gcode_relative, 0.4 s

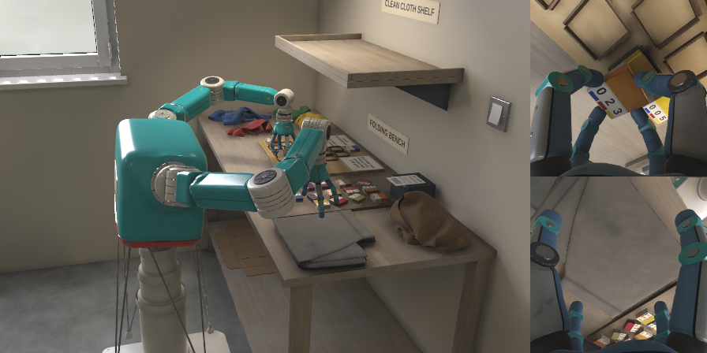R 419 -316 956, 0 1 -100, 0 100 1, 126, tips 0 -73 123, 72 0 123, 0 72 123, -72 0 123. L 539 344 873, 0 0 -100, 100 5 0, 44, tips 0 29 122, 29 0 122, 0 -28 122, -28 0 122. Base. Camera -99 -1661 1623, 25 89 -38, 96 -27 1

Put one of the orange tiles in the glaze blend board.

T2 G91 G1 X16.7 Y46.6 Z-9.8 A-0.3 B-0.2 C8.6 S28.7
